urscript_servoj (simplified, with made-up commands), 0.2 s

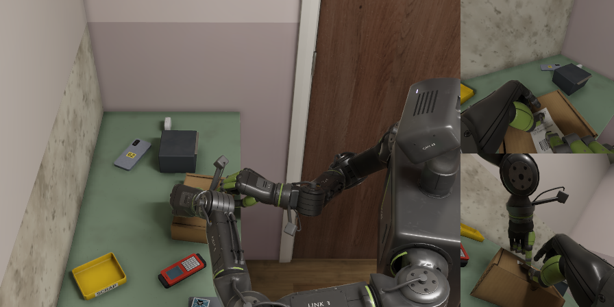R joints 24 28 -53 132 -42 -75 62, 483 -97 858, 82 -2 -58, 58 -3 82, 9, tips 15 28 124, 15 62 125, 7 43 74, -10 40 66, -22 39 60. L joints 83 20 -88 90 56 -44 89, 553 -105 840, -6 -62 -78, -99 10 0, 4, tips 14 -34 124, 15 -62 126, 6 -44 74, -10 -40 66, -21 -39 59. Torso joints 262. Base. Camera 262 917 2001, 14 -71 -69, -98 -19 0
right: servoj([0.4155, 0.4854, -0.9248, 2.3105, -0.7389, -1.3037, 1.0781])
right: rq_move(231)
right: set_thumb([0.015, 0.028, 0.124])
right: set_index([0.015, 0.062, 0.125])
right: set_middle([0.007, 0.043, 0.074])
right: set_ring([-0.010, 0.040, 0.066])
right: set_little([-0.022, 0.039, 0.060])
left: servoj([1.4532, 0.3436, -1.5316, 1.5648, 0.9811, -0.7727, 1.5557])
left: rq_move(245)
left: set_thumb([0.014, -0.034, 0.124])
left: set_index([0.015, -0.062, 0.126])
left: set_middle([0.006, -0.044, 0.074])
left: set_ring([-0.010, -0.040, 0.066])
left: set_little([-0.021, -0.039, 0.059])
set_torso([0.262])
set_base([0.000, 0.000, 0.0000])

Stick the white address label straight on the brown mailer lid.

right: servoj([0.4140, 0.4864, -0.9238, 2.3168, -0.7357, -1.3086, 1.0736])
right: rq_move(235)
right: set_thumb([0.015, 0.030, 0.124])
right: set_middle([0.006, 0.043, 0.073])
left: servoj([1.4385, 0.3383, -1.5426, 1.5541, 0.9769, -0.7706, 1.5516])
left: rq_move(255)
left: set_thumb([0.011, -0.038, 0.123])
left: set_index([0.014, -0.063, 0.125])
left: set_ring([-0.010, -0.040, 0.065])
left: set_little([-0.021, -0.039, 0.060])
set_base([0.000, 0.000, 0.0002])
